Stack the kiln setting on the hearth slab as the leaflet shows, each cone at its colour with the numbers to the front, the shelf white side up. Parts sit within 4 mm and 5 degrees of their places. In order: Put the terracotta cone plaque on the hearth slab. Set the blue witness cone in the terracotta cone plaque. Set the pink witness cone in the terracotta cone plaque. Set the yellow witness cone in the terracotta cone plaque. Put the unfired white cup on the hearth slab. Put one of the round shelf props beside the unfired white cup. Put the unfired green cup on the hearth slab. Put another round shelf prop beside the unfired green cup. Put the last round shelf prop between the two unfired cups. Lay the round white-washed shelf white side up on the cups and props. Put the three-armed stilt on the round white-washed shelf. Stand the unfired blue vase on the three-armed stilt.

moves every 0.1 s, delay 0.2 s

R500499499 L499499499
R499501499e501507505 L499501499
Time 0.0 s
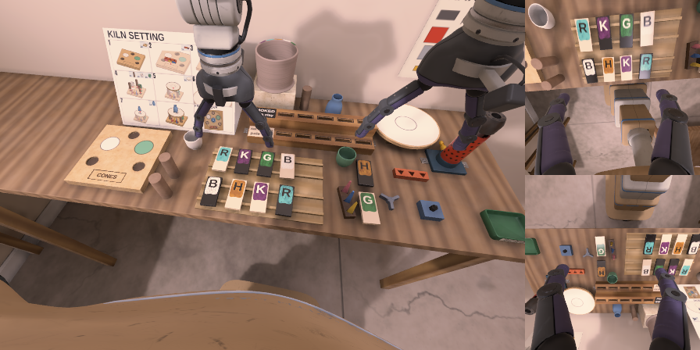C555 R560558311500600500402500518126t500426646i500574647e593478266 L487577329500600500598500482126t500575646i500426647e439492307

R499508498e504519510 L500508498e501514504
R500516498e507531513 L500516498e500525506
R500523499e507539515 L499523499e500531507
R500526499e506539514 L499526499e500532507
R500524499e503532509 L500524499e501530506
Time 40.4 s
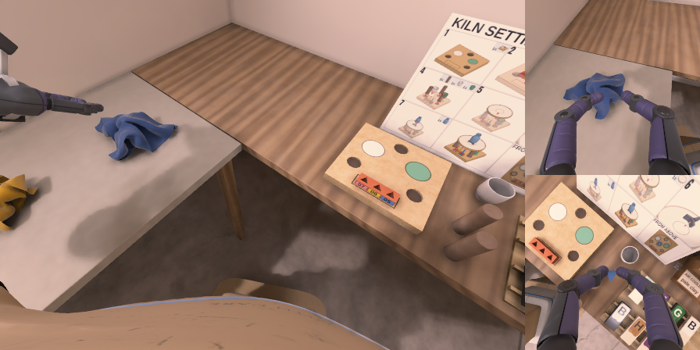C555 R625568305500591541600500499010t500486646i500513647e641510227 L413568342526567570594500465026t500521646i500479646e362538257

R490504501499506501500
R478509502497513502500
R470513504495522503500
R467514505494528503500
R466514504494531503500
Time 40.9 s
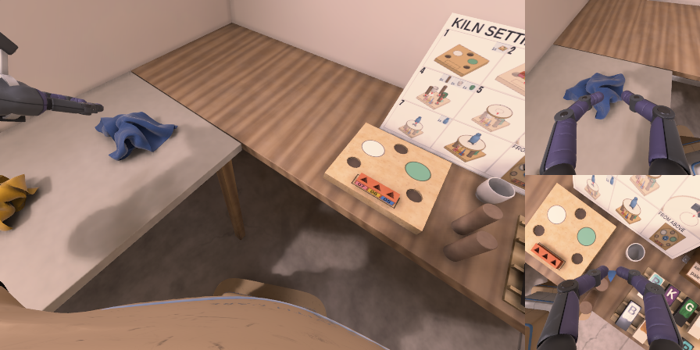C555 R618572306505593536598502481010t500486646i500513647e638505234 L413568342526567570594500465026t500521646i500479646e361538257

R467513504495534502500
R468513504496535501500e464479548
R470513504497534501500e458479544
R472513503498535500500e456486542
R472512503499535498500e453492540
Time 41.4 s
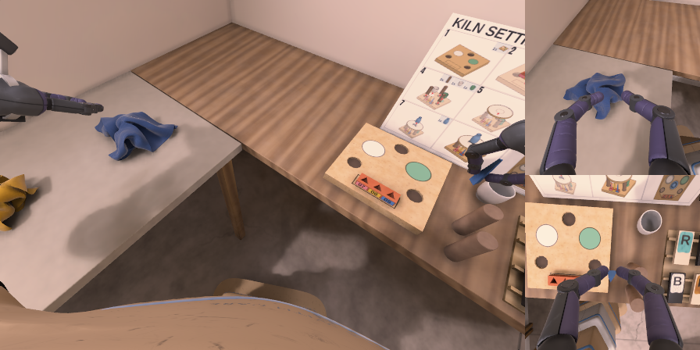C555 R600581309522596518565500424010t500486646i500513647e621494258 L413568342526567570594500465026t500521646i500479646e362538256

R471513504500535497500e449497538
R470514504501534496500e448503536
R470516504501533495500e447506532
R471517504502530495500e449512528
R476517503503525495500
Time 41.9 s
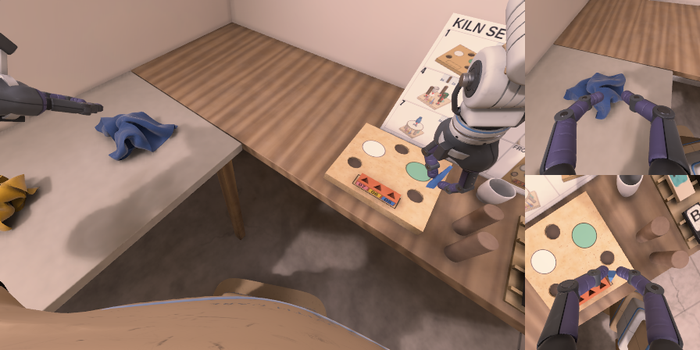C555 R586588310534594502515497401010t500486646i500513647e594493278 L413568342526567570594500465026t500521646i500479646e362538256

R480518502502519495500
R487517501502512497500
R495513500501506499500
R500507499
hold
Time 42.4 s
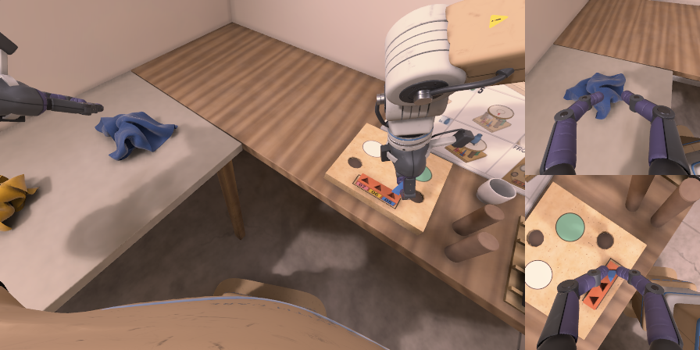C555 R577597312540591494484500401010t500486646i500513647e580501286 L413568342526567570594500465026t500521646i500479646e362538256

R501499499501500500500
hold
hold
R501499498502501500500
R501500498503502500500
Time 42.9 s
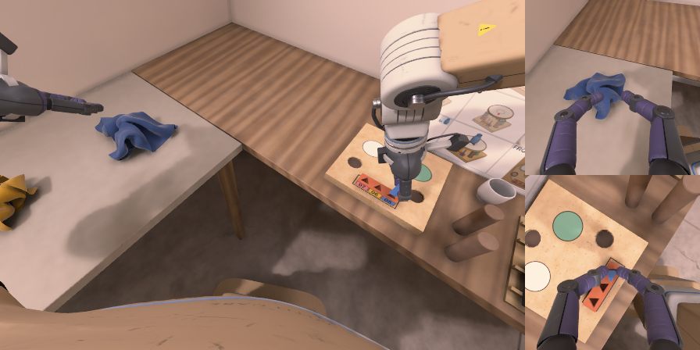C555 R577598312540591494484501401010t500486646i500513647e580502286 L413568342526567570594500465026t500521646i500479646e362538256

R501501498503502500500
R502501498503501499500
hold
R501499498
hold
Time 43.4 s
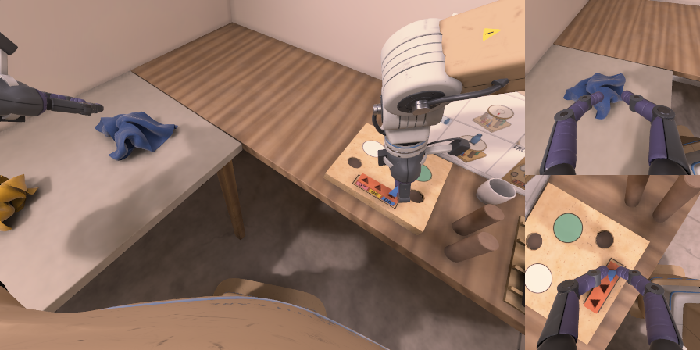C555 R577598311541591497482505402010t500486646i500513647e581502286 L413568342526567570594500465026t500521646i500479646e362538256

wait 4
R501500499
R501502498
R501503498500500501500
R500503499
R500504499
R501504498
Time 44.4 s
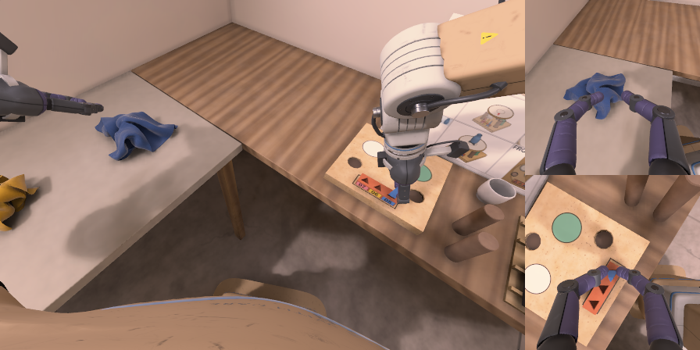C555 R577599311541591497482505402010t500486646i500513647e582503287 L413568342526567570594500465026t500521646i500479646e362538256

R501504498
R501503499501500500500
R500502499
hold
hold
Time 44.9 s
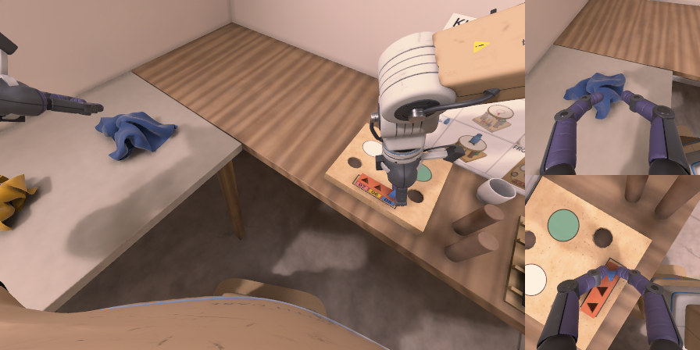C555 R577602311541591498482506402010t500486646i500513646e582504287 L413568342526567570594500465026t500521646i500479646e362538256

hold
R501499499t500502500i500499500
Rt500501500i500500501
Rt500498500i500502500
Rt500495500i500504500
Rt500492499i500508499
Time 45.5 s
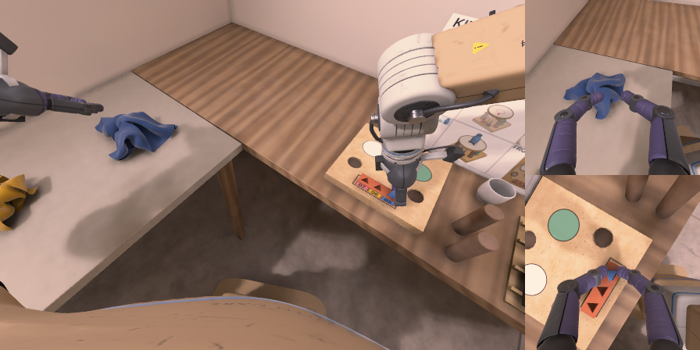C555 R577602311541591498482506402011t500485647i500513647e582504287 L413568342526567570594500465026t500521646i500479646e362538256

R501497499i500509500
R501489499t500497499i500509500
R500481499i500504500
R500477498i500500501e495481492
R501475498499499500500i500498500e493477489
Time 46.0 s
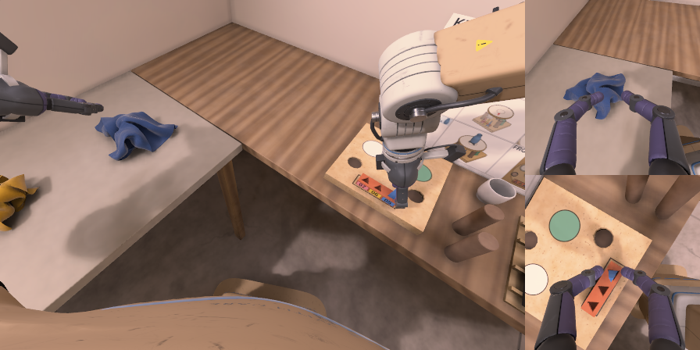C555 R577598311541591498482506402028t500478646i500523646e582501286 L413568342526567570594500465026t500521646i500479646e362538256

R501475499498494501500e497479489
R499478501496488503500t500500501i500499500e502483489
R497483504494480506500e505487491
R496488507492472507500e509492493
R495491508493468507500e510495495
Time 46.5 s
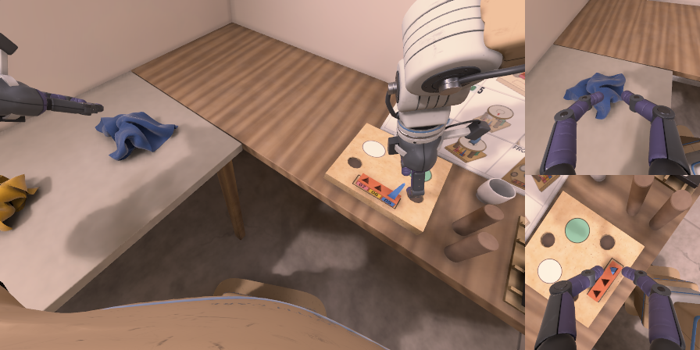C555 R576588312538593499494502400027t500478646i500521646e582491280 L413568342526567570594500465026t500521646i500479646e362538256

R494494508493467507500
R494495507494467507500
R495496507495466507500
R495496507496466506500e514501496
R495497507497466505500e517506499
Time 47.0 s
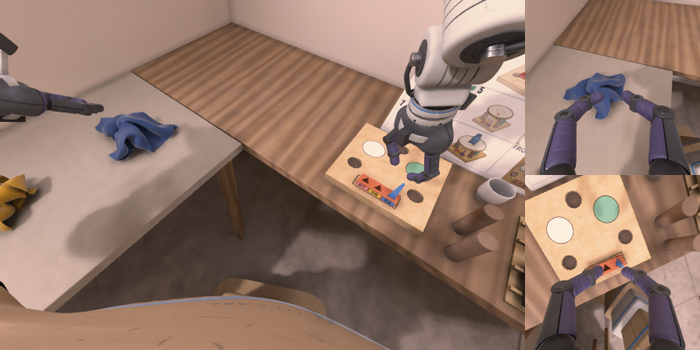C555 R572584317523597506556492418026t500478646i500521647e588488277 L413568342526567570594500465026t500521646i500479646e362538256

R495497507498465505500e516506499
R495497507499465505500e513502497
R495497507500465504500e510499495
R495498507501466504500e510501496
R494498508502466504500e514506498
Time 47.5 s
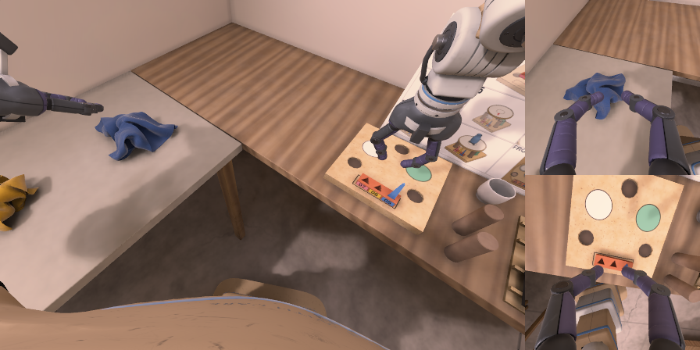C555 R569583321510599511592495462026t500478646i500521647e595490275 L413568342526567570594500465026t500521646i500479646e362538256

R494497508503466503500e514507499
R495497508504467502500e510504498
R494498508505470502500
R494498508505475502500
R495498507504479501500
